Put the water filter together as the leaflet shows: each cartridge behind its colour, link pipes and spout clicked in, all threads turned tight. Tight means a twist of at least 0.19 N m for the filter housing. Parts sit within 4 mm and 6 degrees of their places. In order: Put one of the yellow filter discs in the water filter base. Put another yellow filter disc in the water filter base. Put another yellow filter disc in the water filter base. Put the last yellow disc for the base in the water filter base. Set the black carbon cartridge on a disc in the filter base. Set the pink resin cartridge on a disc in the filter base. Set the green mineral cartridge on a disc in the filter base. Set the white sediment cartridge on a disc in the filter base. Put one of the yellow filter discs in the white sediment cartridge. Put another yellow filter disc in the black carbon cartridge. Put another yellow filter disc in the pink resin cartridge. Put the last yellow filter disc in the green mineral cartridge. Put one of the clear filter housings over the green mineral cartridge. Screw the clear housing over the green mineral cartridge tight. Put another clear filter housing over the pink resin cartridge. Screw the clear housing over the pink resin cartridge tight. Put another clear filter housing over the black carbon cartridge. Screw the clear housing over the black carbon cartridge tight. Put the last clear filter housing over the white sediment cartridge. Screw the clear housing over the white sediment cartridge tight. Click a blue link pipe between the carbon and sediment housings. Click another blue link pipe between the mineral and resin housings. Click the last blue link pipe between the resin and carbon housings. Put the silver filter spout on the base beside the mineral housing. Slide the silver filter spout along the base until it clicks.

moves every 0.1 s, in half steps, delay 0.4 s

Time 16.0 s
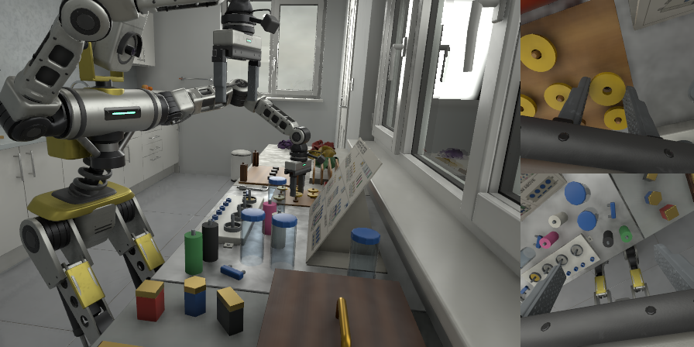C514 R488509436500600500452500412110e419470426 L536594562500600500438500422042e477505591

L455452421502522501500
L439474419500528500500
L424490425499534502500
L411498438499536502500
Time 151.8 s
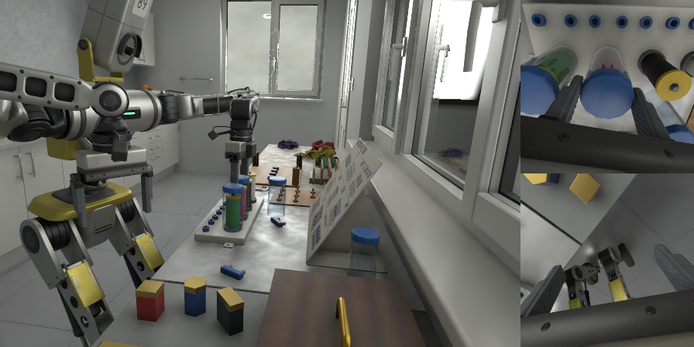C514 R435564406500600500428500430110e370497376 L486573505500600500553500585059e488516578

L500500500501544498500
hold
hold
L501500498501500498510
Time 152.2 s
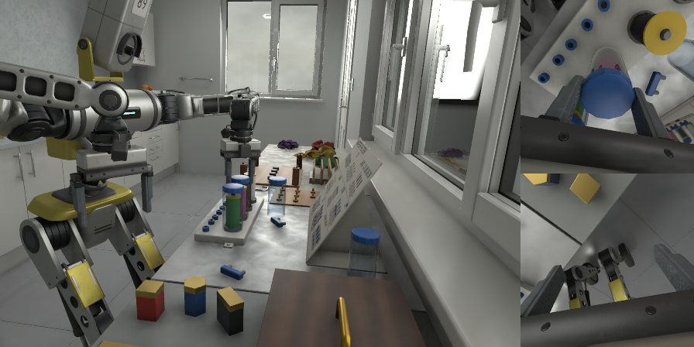C514 R435564406500600500428500430110e370497376 L486573505499600500597501526059e488516578

hold
L500500500500492500500
L501500503500454500500
L502500501500414500500
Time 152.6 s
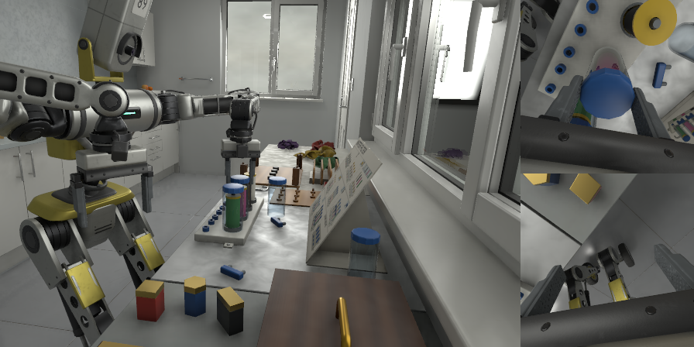C514 R435564406500600500428500430110e370497376 L486573505500600500598500521069e488516577

L500500500500394500500e499492502
L498500499500390500500
L500500500500390500500
L500502500500390500500
